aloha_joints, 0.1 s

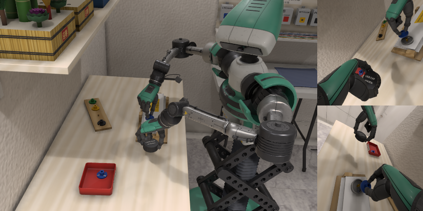R joints 83 58 -77 126 69 -59 23, 440 -74 113, 1 1 -100, 67 74 1, 4, tips 15 33 124, 16 60 125, 7 45 63, -10 42 56, -22 42 51. L joints 121 69 -115 126 78 -49 28, 465 163 133, 1 0 -100, -82 57 -1, 49, tips 15 -15 124, 24 -78 125, 6 -80 126, -10 -43 55, -22 -42 50. Torso joints 230. Base. Camera 613 1098 864, -15 -85 -51, -99 15 4
[2.115, 1.205, -2.004, 2.204, 1.355, -0.849, 0.489, 0.52, 0.015, -0.015, 0.124, 0.024, -0.078, 0.125, 0.006, -0.080, 0.126, -0.010, -0.043, 0.055, -0.022, -0.042, 0.050, 1.441, 1.010, -1.346, 2.205, 1.210, -1.036, 0.401, 0.05, 0.015, 0.033, 0.124, 0.016, 0.060, 0.125, 0.007, 0.045, 0.063, -0.010, 0.042, 0.056, -0.022, 0.042, 0.051, 0.230, 0.000, 0.000, 0.000]

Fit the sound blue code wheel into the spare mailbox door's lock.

[2.100, 1.152, -1.988, 2.197, 1.331, -0.843, 0.547, 0.36, 0.016, -0.047, 0.115, 0.022, -0.063, 0.123, 0.006, -0.062, 0.121, -0.010, -0.043, 0.056, -0.022, -0.042, 0.050, 1.425, 1.000, -1.356, 2.242, 1.168, -1.040, 0.450, 0.00, 0.016, 0.044, 0.121, 0.017, 0.048, 0.122, 0.007, 0.045, 0.062, -0.011, 0.042, 0.056, -0.021, 0.041, 0.051, 0.230, 0.000, 0.000, 0.000]
